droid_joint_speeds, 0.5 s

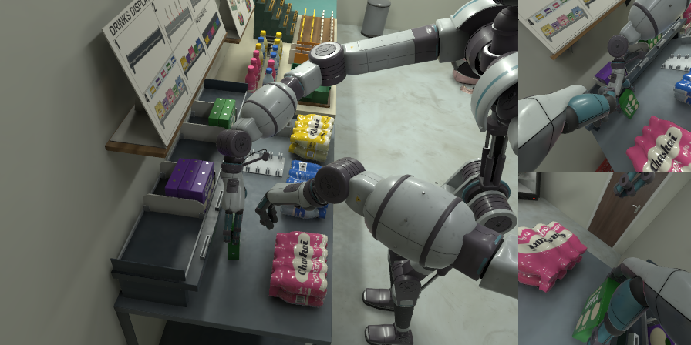R joints 87 2 -96 58 107 -48 -50, 711 267 122, 0 0 -100, -7 100 0, 111, tips 21 -10 153, 30 123 155, 5 120 155. L joints 36 86 -30 123 70 -51 20, 560 407 308, 0 2 -100, -94 34 1, 0, tips 68 -106 91, 30 -90 155, 6 -90 155. Torso joints 535. Base. Camera 562 1095 1089, 8 -74 -67, -99 -15 5

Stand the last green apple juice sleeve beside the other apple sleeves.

[0.06, 0.04, 0.05, 0.08, 0.01, -0.09, 0.00, 0.20, 0.000, 0.000, 0.000, 0.000, 0.000, 0.000, 0.002, -0.003, 0.000, 0.00, 0.01, 0.00, 0.01, -0.01, 0.00, 0.01, 1.00, 0.000, 0.000, 0.000, 0.000, 0.000, 0.000, 0.000, 0.000, 0.000, 0.001, 0.000, 0.000, 0.000]
